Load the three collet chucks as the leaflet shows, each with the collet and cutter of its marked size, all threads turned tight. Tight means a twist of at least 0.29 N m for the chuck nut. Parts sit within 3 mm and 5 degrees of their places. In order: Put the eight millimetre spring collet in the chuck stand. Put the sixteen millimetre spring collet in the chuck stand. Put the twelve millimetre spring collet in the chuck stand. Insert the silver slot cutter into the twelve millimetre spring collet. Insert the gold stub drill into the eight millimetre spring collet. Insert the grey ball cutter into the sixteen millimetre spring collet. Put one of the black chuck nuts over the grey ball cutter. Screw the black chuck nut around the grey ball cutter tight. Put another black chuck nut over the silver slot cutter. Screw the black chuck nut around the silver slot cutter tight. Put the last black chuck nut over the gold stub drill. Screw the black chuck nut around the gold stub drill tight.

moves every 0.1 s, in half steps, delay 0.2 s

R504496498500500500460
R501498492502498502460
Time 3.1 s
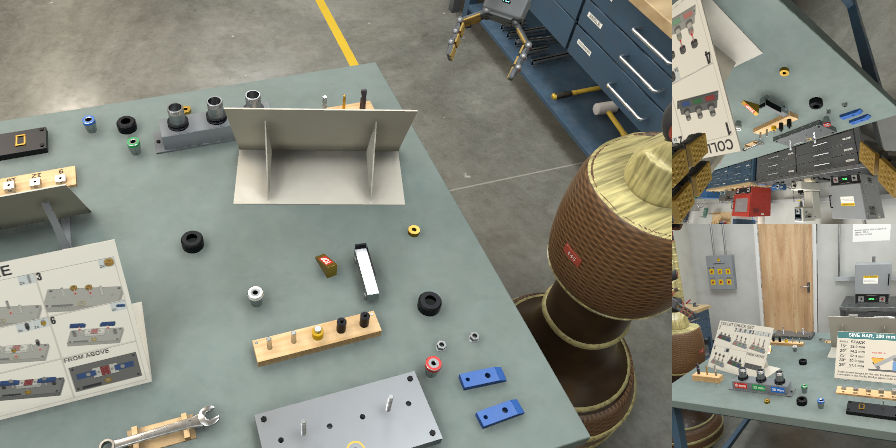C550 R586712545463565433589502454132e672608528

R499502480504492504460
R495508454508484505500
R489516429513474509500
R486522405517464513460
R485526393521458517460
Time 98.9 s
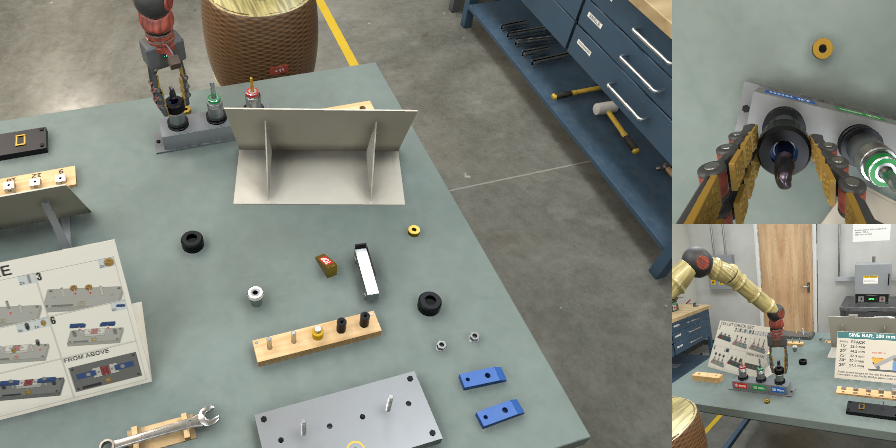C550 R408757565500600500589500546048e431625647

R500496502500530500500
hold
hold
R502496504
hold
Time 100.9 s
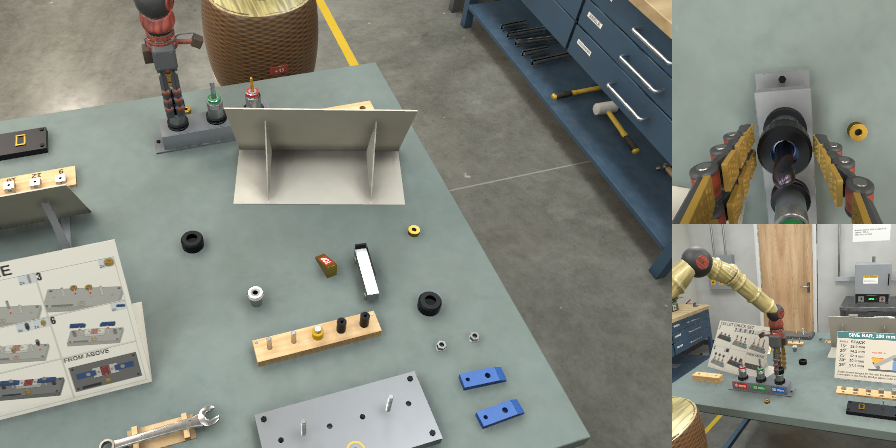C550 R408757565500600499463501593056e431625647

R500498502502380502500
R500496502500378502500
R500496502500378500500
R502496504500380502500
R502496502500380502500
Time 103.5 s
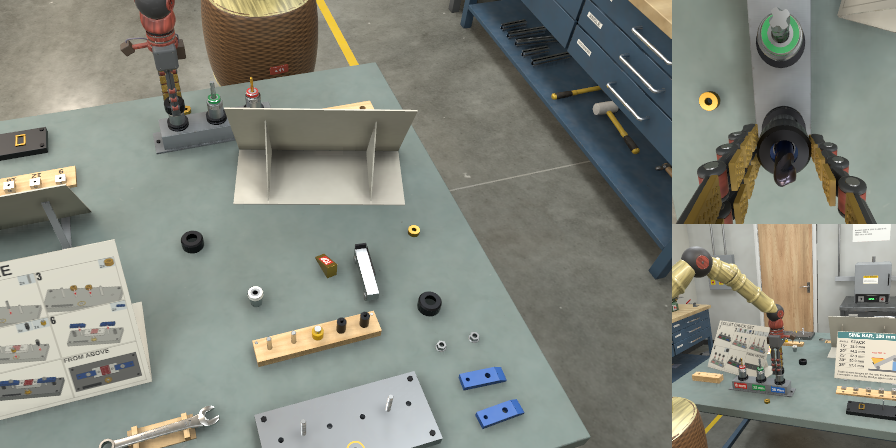C550 R408757565499600500523500403048e431625647

R502496502498622498500
R502496502498620498500
R502496502496620498500
R502496502496622498500
R502496502496622498500
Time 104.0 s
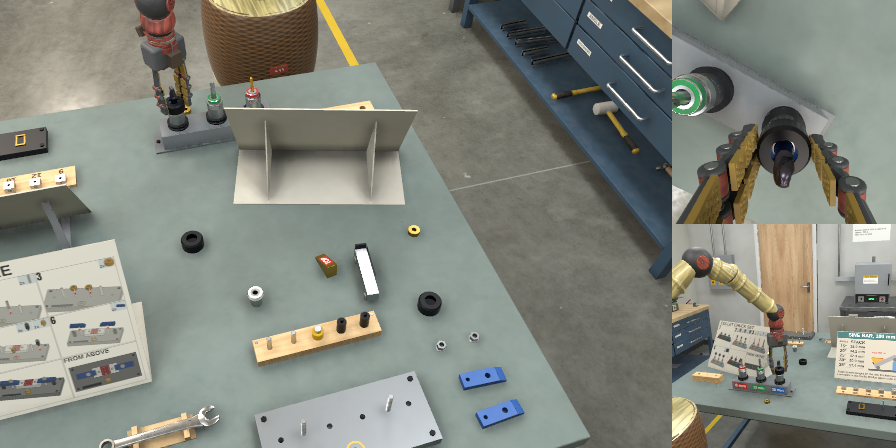C550 R408757565499600501427500432048e432625647

R502496502498622498500
R502496502498620498500
R502496502498620498500
R502496502498622498500
R502496502498622498500
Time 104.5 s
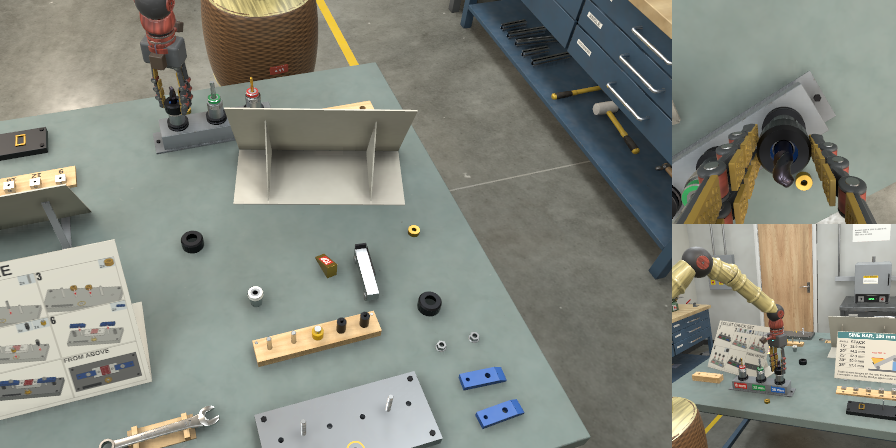C550 R408757565499600500405499530048e431625647

R502496502496622498500
R502496502496620498500
R500496502496620498500
R500498502498622498500
R500498502496622498500
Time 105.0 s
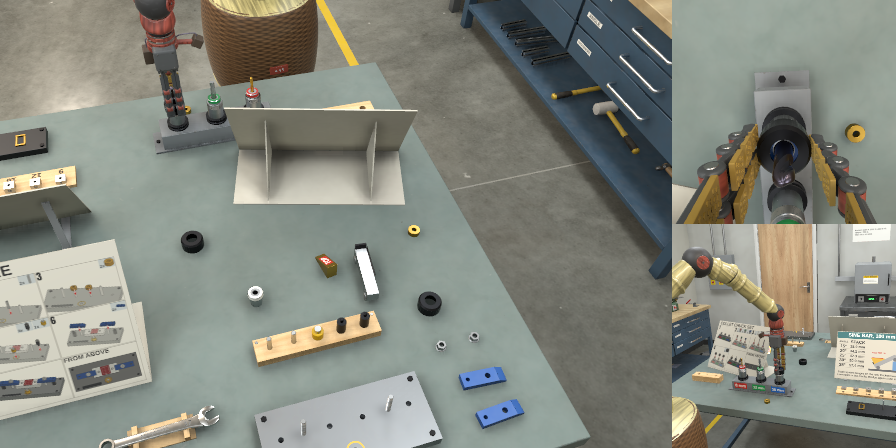C550 R408757565500600500480499598048e431625647

R500498502496622500500
R500498502498620500500
R500498502498620500500
R500498502498620500500
R500498502498614500510
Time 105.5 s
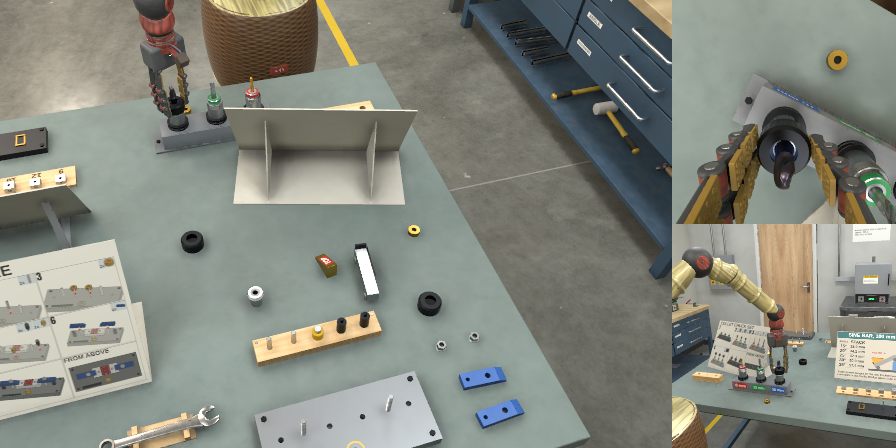C550 R408757565500600500576500565048e431625647

R500498502498574500508
R500496502498532500500
hold
hold
hold
